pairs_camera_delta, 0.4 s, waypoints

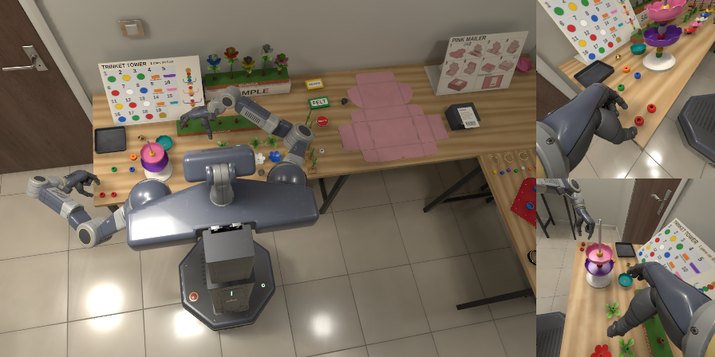R -293 -189 1648, -21 69 69, -94 -35 7, 96, tips 15 -16 121, 21 110 122, 4 110 123, -12 111 119, -28 108 100. L -728 42 1697, 32 51 80, -34 85 -41, 25, tips 15 -19 125, 15 -74 126, 6 -44 74, -10 -41 65, -21 -39 60. Base. Camera 1685, 8 -40 -91

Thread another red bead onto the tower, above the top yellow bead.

R: position x=+0 y=+0 z=+0 thumb thumb_x=+0 thumb_y=+0 thumb_z=+0 index index_x=+0 index_y=+0 index_z=+0 middle middle_x=+0 middle_y=+0 middle_z=+0 ring ring_x=+0 ring_y=-1 ring_z=+0 little little_x=+0 little_y=+0 little_z=+0 | L: position x=+14 y=+26 z=+40 rotation rx=-0.1 ry=-0.1 rz=+0.1 grip=-1 thumb thumb_x=+0 thumb_y=-1 thumb_z=-1 index index_x=+0 index_y=+0 index_z=+0 middle middle_x=+0 middle_y=+0 middle_z=+0 ring ring_x=+0 ring_y=+0 ring_z=+0 little little_x=+0 little_y=+0 little_z=-1 | base forward=+0 left=+0 turn_left=+0.0
